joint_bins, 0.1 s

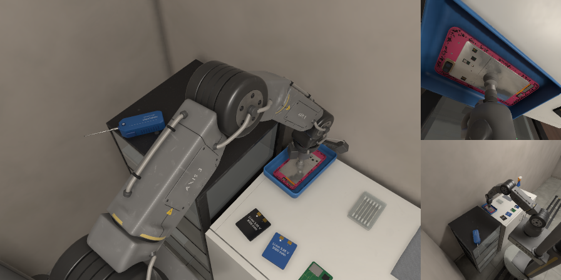R joints -5 59 -11 82 14 41 33, 614 -25 810, 0 0 -100, -70 -71 0, 0. Torso joints 516. Base. Camera 94 -228 1611, 41 45 -79, 68 -73 -6

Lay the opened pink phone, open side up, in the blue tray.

128 127 128 129 128 128 128 255 128 128 128 128
